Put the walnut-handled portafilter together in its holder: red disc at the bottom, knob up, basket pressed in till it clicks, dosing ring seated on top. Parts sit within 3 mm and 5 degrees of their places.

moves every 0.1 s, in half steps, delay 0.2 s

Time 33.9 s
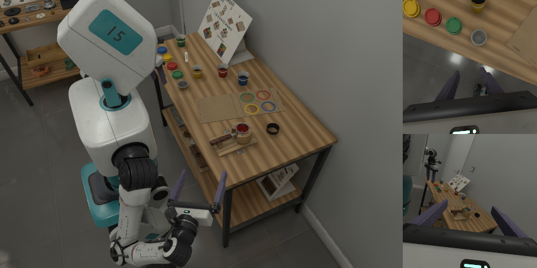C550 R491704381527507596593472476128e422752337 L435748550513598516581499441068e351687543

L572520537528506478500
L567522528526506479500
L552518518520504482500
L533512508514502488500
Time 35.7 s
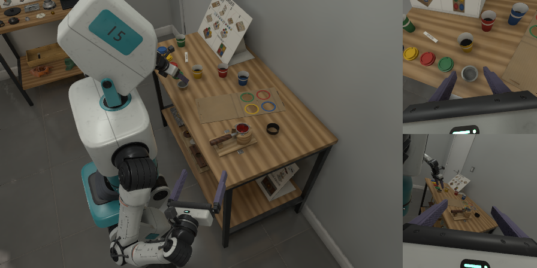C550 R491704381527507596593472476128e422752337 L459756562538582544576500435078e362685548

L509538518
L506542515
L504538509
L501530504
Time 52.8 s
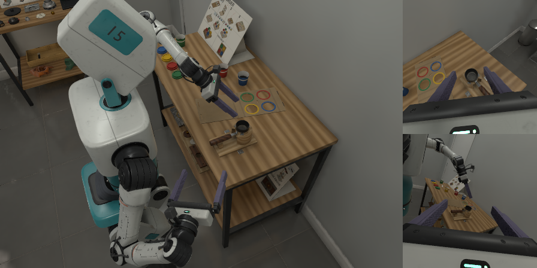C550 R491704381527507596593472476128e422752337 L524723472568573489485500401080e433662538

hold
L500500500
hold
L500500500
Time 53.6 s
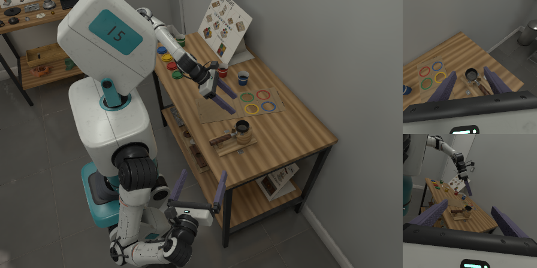C550 R491704381527507596593472476128e422752337 L522720473568573490485500401080e431659538

hold
hold
hold
hold
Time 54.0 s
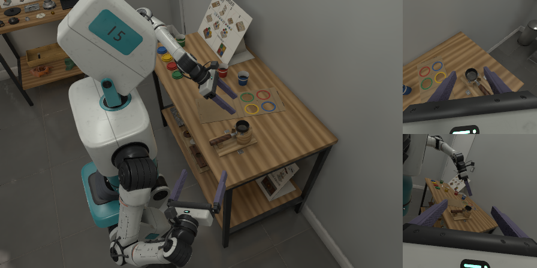C550 R491704381527507596593472476128e422752337 L522720473568573490485500401080e431659538

done
